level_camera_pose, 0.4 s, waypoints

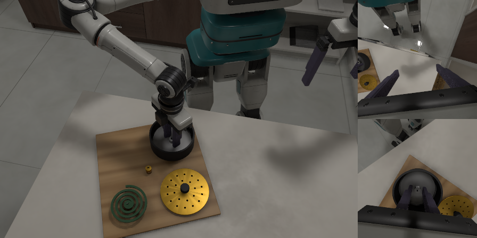R -19 782 490, -1 100 0, 62 1 -79, 34. L 399 551 537, 0 100 0, 98 0 19, 128. Base. Camera 813, 0 81 59, 100 0 0
R495695372499600500562501421034 L600638384500600500598500519128 B500500500

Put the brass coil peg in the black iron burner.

R494683371500600500562500421034
